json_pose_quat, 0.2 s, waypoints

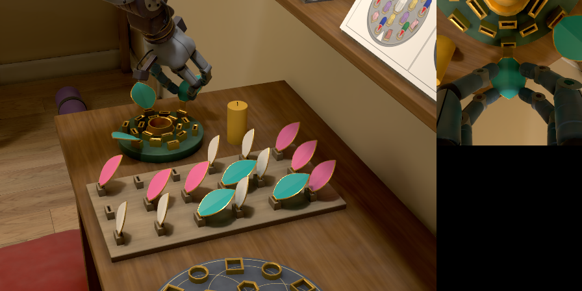R 720 -642 87, 28 -40 -87, 82 57 0, 24, tips 19 -19 147, 18 20 147, -18 20 146, -18 -22 147. Base. Camera -421 -296 678, 80 -29 -52, -34 -94 0
{"arm": {"position": [0.720, -0.642, 0.087], "rotation": [0.226, 0.449, 0.856, -0.117], "gripper": 0.024, "thumb": [0.019, -0.019, 0.147], "index": [0.018, 0.020, 0.147], "middle": [-0.018, 0.020, 0.146], "ring": [-0.018, -0.022, 0.147]}, "base": [0.000, 0.000, 0.000]}

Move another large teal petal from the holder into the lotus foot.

{"arm": {"position": [0.720, -0.642, 0.081], "rotation": [0.212, 0.454, 0.858, -0.115], "gripper": 0.009, "thumb": [0.019, -0.015, 0.145], "index": [0.018, 0.012, 0.144], "middle": [-0.018, 0.012, 0.144], "ring": [-0.018, -0.012, 0.144]}}
